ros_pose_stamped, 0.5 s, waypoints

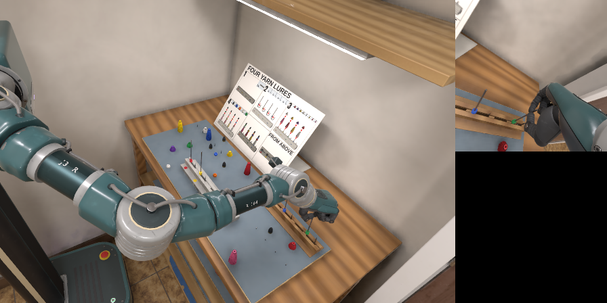R 718 -420 116, 12 -11 -99, 98 -12 14, 0, tips 18 37 106, 19 50 107, 7 44 70, -10 40 62, -21 40 56. Camera 239 -706 750, 39 65 -66, 89 -44 10
pose: {position: {x: 0.7184, y: -0.4202, z: 0.1155}, orientation: {x: 0.747, y: 0.659, z: 0.010, w: 0.083}}
gripper: {position: 0.0000}
thumb: {thumb_x: 0.0175, thumb_y: 0.0368, thumb_z: 0.1058}
index: {index_x: 0.0193, index_y: 0.0503, index_z: 0.1072}
middle: {middle_x: 0.0068, middle_y: 0.0438, middle_z: 0.0697}
ring: {ring_x: -0.0100, ring_y: 0.0399, ring_z: 0.0619}
little: {little_x: -0.0209, little_y: 0.0396, little_z: 0.0562}

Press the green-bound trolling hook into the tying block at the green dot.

pose: {position: {x: 0.6853, y: -0.3781, z: 0.1754}, orientation: {x: 0.747, y: 0.659, z: 0.009, w: 0.083}}
thumb: {thumb_x: 0.0180, thumb_y: 0.0414, thumb_z: 0.1036}
index: {index_x: 0.0203, index_y: 0.0448, index_z: 0.1041}
middle: {middle_x: 0.0069, middle_y: 0.0438, middle_z: 0.0644}
ring: {ring_x: -0.0099, ring_y: 0.0403, ring_z: 0.0578}
little: {little_x: -0.0212, little_y: 0.0406, little_z: 0.0525}
